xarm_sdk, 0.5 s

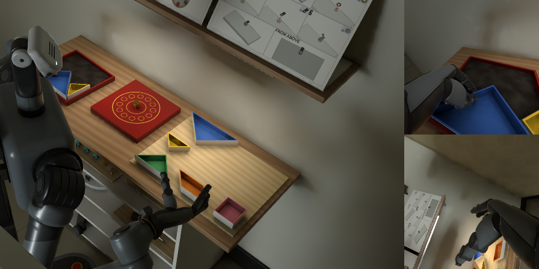R 354 -317 406, 53 84 13, 82 -48 -31, 96, tips 17 -13 122, 29 106 123, 6 107 125, -18 107 121. L 259 703 35, 45 -31 -84, -44 -90 9, 0, tips 17 -40 123, 24 -54 124, 6 -53 125, -14 -42 57. Base. Camera -79 -1035 1399, 39 61 -69, 89 -44 12
right.set_servo_cartesian([354.1, -316.9, 406.3, -67.2, -70.5, -54.2])
right.set_gripper_position(850)
right.move_thumb(16.8, -12.7, 121.9)
right.move_index(29.1, 106.0, 123.5)
right.move_middle(5.6, 107.0, 124.6)
right.move_ring(-18.0, 106.8, 121.1)
left.set_servo_cartesian([259.1, 702.7, 35.1, 173.5, -32.5, -22.5])
left.set_gripper_position(0)
left.move_thumb(16.5, -39.6, 123.1)
left.move_index(24.1, -53.6, 124.3)
left.move_middle(5.6, -53.4, 124.9)
left.move_ring(-13.5, -42.4, 57.0)
base.move(0.0, 0.0, 0.0)

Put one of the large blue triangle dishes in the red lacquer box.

right.set_servo_cartesian([354.4, -316.8, 406.4, -67.2, -70.5, -54.1])
left.set_servo_cartesian([259.2, 702.6, 34.5, 173.2, -32.6, -22.3])
left.set_gripper_position(49)
left.move_thumb(16.3, -35.0, 123.6)
left.move_index(24.2, -58.2, 124.6)
left.move_middle(5.6, -58.0, 125.2)
left.move_ring(-13.3, -41.6, 57.6)
